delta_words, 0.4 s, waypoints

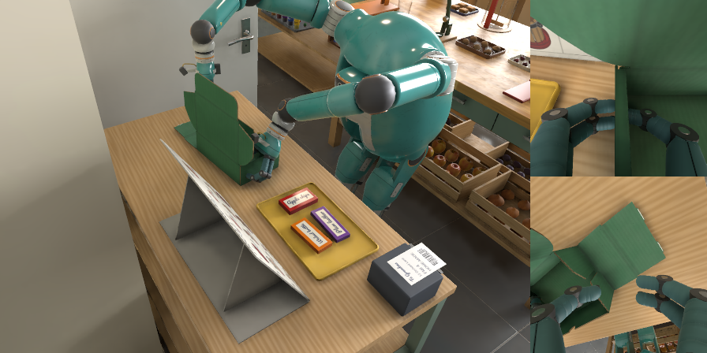R -171 780 1268, 3 99 -12, -12 13 98, 42, tips 0 -30 129, 12 29 130, -12 29 130. L -36 866 997, -52 75 -41, -61 2 80, 5, tips 0 13 129, 12 -10 130, -12 -9 130. Base. Camera 888, 1 65 76, 100 -2 0

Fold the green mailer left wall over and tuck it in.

R left 20 down 20 away 28 tipnear 3 ccw 26 tipright 2 open 1t500500500i500501500m500501500 L down 2 tipaway 0 close 5t500495497i500505498m500504497 B500500500
